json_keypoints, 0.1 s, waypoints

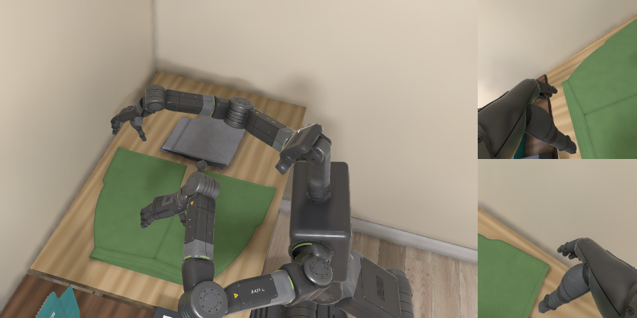R 723 -333 121, 0 0 -100, 99 -15 0, 96, tips 15 -11 123, 21 104 125, 4 105 125, -12 105 122, -28 103 103. L 490 87 220, 0 0 -100, -100 0 0, 96, tips 15 11 124, 21 -104 125, 4 -105 125, -12 -105 122, -28 -104 103. Base. Camera 277 925 1424, 2 -68 -73, -99 -12 9
{"right": {"points": [723.3, -333.7, 241.3, 665.8, -324.6, 121.4, 780.5, -342.3, 121.2], "thumb": [15.1, -10.6, 123.5], "index": [21.1, 104.2, 124.7], "middle": [4.0, 105.0, 125.3], "ring": [-12.5, 105.1, 121.7], "little": [-28.1, 103.5, 102.7]}, "left": {"points": [490.2, 87.3, 339.9, 432.0, 87.5, 220.0, 548.0, 87.5, 219.8], "thumb": [15.2, 10.6, 123.5], "index": [21.0, -104.2, 124.7], "middle": [4.0, -104.9, 125.3], "ring": [-12.5, -105.2, 121.6], "little": [-28.1, -103.5, 102.7]}, "base": [0.0, 0.0, 0.000]}

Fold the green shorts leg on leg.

{"right": {"points": [727.7, -333.7, 237.3, 678.1, -325.4, 117.7, 775.6, -340.6, 117.0], "thumb": [15.1, 1.2, 124.0], "index": [21.1, 91.7, 125.3], "middle": [4.0, 92.6, 125.3], "ring": [-12.5, 92.7, 121.7], "little": [-27.7, 95.3, 106.9]}, "left": {"points": [508.3, 89.4, 339.9, 458.9, 89.4, 219.9, 557.2, 89.5, 219.8], "thumb": [15.2, -1.7, 124.1], "index": [21.0, -91.7, 125.3], "middle": [4.0, -92.5, 125.3], "ring": [-12.5, -92.9, 121.6], "little": [-28.1, -95.3, 106.8]}, "base": [0.7, -0.4, 0.001]}
